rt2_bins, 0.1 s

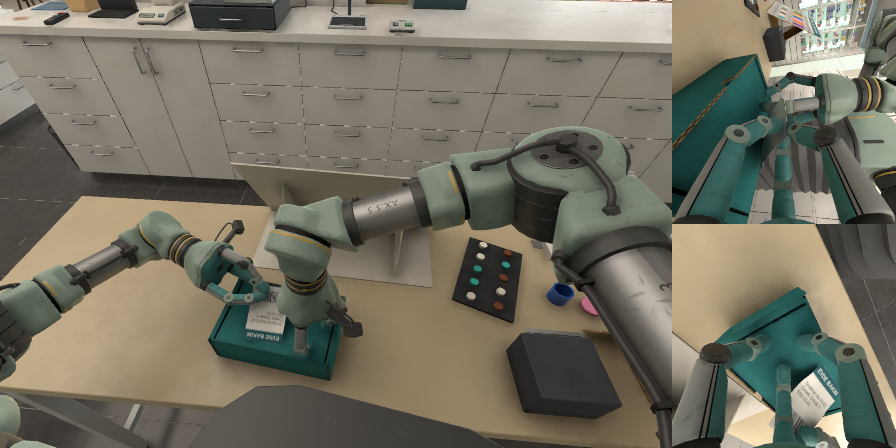R 355 127 85, 0 1 -100, -52 85 1, 37, tips 0 -26 147, 23 13 146, -23 13 147. L 385 224 125, -22 -97 -13, 33 -20 92, 0, tips 0 4 146, 7 -4 145, -5 -4 146. Base. Camera 103 21 621, 68 16 -71, 23 -97 0

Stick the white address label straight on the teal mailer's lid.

0 128 128 128 128 128 128 187 128 128 128 128 129 129 128 128 128 127 128 131 128 128 128 204 128 128 128 128 128 128 128 128 128 128 128 128
